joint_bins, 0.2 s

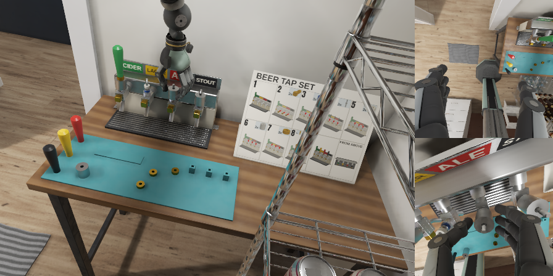R joints 93 31 -127 57 -60 21 -136, 648 -365 181, -1 0 -100, -23 -97 0, 41, tips 0 -30 145, 23 29 147, 0 29 147, -23 28 146. L joints 143 19 -128 94 -71 48 -114, 537 144 543, 0 0 -100, 0 -100 0, 126, tips 0 76 145, 23 -74 147, 0 -74 147, -23 -74 147. Torso joints 902. Base. Camera -111 -552 671, 75 5 -66, 17 -98 12

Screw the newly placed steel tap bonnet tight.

132 126 118 131 135 134 93 83 128 128 128 128 128 128 128 128 128 128 128 128 128 128 128 128 128 128 128 255 128 128 128 128 128 128 128 128 128 128 128 128 128 128 128 128
